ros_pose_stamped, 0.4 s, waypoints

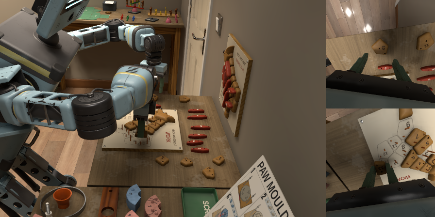R 459 -142 72, -1 0 -100, 8 100 0, 29. L 501 237 63, 1 0 -100, 93 -36 1, 69. Camera 465 -1131 695, 6 88 -47, 100 -4 6
right_pose: {position: {x: 0.4586, y: -0.1422, z: 0.0721}, orientation: {x: -0.039, y: -0.999, z: 0.001, w: 0.003}}
right_gripper: {position: 0.0293}
left_pose: {position: {x: 0.5014, y: 0.2366, z: 0.0629}, orientation: {x: 0.825, y: 0.565, z: 0.002, w: 0.003}}
left_gripper: {position: 0.0694}

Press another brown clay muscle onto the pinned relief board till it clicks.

right_pose: {position: {x: 0.4716, y: -0.1330, z: 0.0660}, orientation: {x: -0.041, y: -0.999, z: -0.002, w: 0.001}}
right_gripper: {position: 0.0000}
left_pose: {position: {x: 0.5015, y: 0.2575, z: 0.0627}, orientation: {x: 0.808, y: 0.590, z: 0.000, w: -0.001}}
